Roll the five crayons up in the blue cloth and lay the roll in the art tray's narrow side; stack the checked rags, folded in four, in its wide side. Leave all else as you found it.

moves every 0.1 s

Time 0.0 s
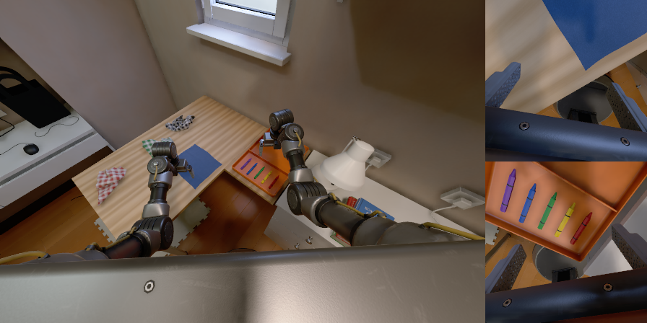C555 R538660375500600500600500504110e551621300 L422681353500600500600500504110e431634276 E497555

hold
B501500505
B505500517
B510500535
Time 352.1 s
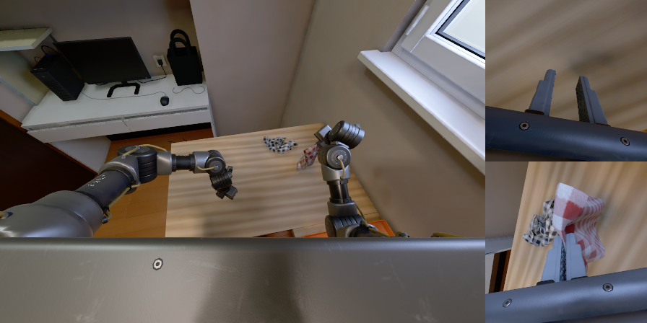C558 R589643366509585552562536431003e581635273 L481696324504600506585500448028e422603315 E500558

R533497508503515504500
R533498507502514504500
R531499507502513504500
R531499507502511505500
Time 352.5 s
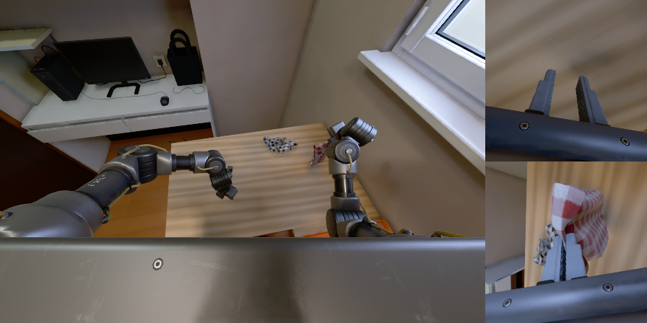C558 R602642369514584553546542421003e582633276 L481696324504600506585500448028e422603315 E500558

R531500506502509506500
R531500506501508507500
R531501505501508507500
R529501505502507507500
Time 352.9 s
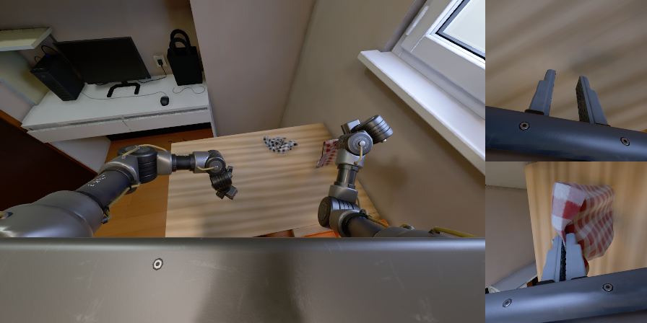C558 R615642371511584553532547418003e577630283 L481696324504600506585500448028e422603315 E500558

R526501504502507507500
R520501503501506506500
R513500502501505504500
R506500501
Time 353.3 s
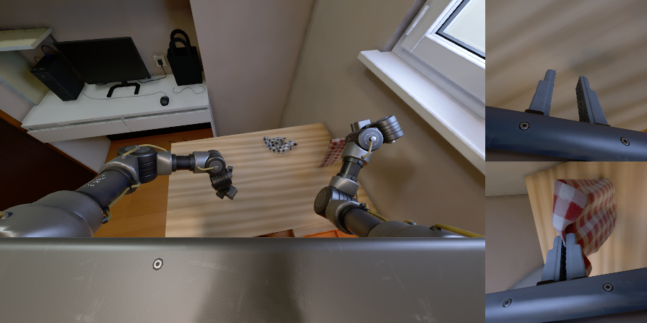C558 R622643373509584554522551417003e574627290 L481696324504600506585500448028e422603315 E500558

R501499500500501501500
hold
R500500500
hold
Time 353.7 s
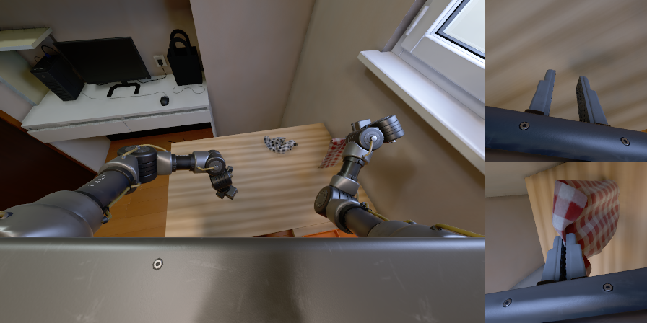C558 R622643373508584554522551417003e575627290 L481696324504600506585500448028e422603315 E500558

hold
hold
hold
hold
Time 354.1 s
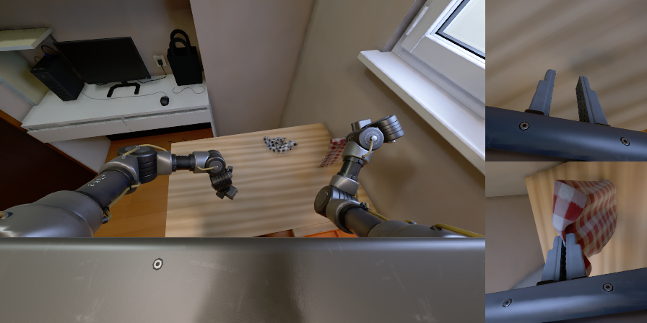C558 R622643373508584554522551417003e575627290 L481696324504600506585500448028e422603315 E500558

hold
hold
hold
hold
R501508496498500501500
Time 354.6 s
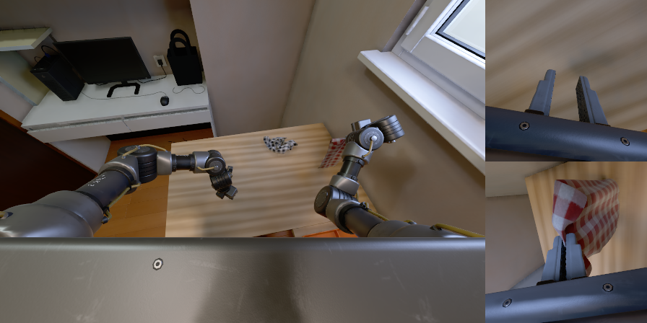C558 R622643373508584554522551417003e575627290 L481696324504600506585500448028e422603315 E500558

R502517492496500501500
R503526487495500502500
R504531483494500502500
R505534478493500502500
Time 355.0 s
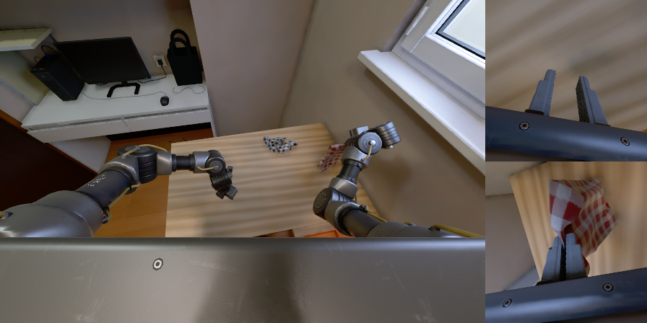C558 R623650369506587549521547414003e574628288 L481696324504600506585500448028e422603315 E500558

R505534474493500501500
R506534469493500501500
R507534464493500501500
R507531463493500501500
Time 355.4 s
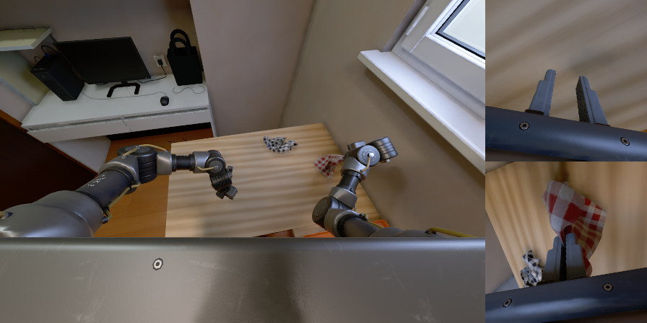C558 R626666356505592539520538410003e573632281 L481696324504600506585500448028e422603315 E500558

R507528462494500500500
R507524461495500500500
R507520459495500501500
R508517456495500501500
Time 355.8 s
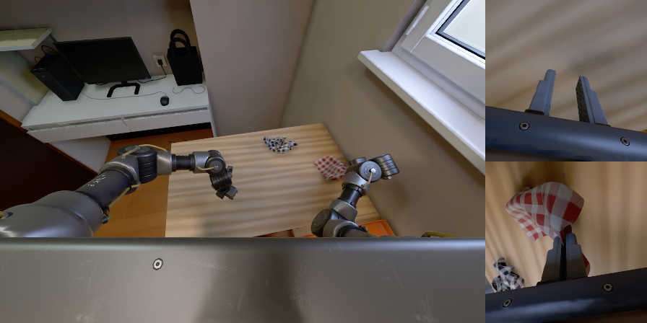C558 R629676340504595532520531407003e572636272 L481696324504600506585500448028e422603315 E500558

R509516455495500500500
R509515456496500500500
R507513462496500500500
R505509471496501500500
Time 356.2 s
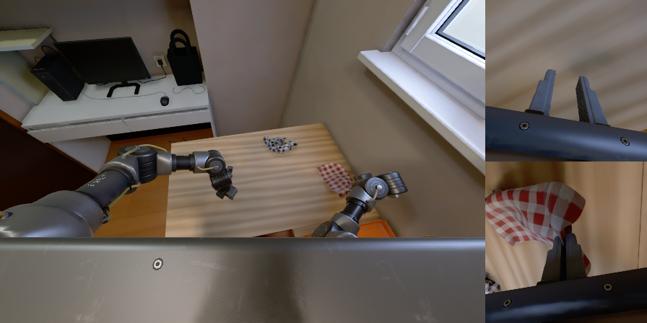C558 R632682323503596527520526405003e570639263 L481696324504600506585500448028e422603315 E500558

R503506480
R502503490498500501500
hold
R501500499
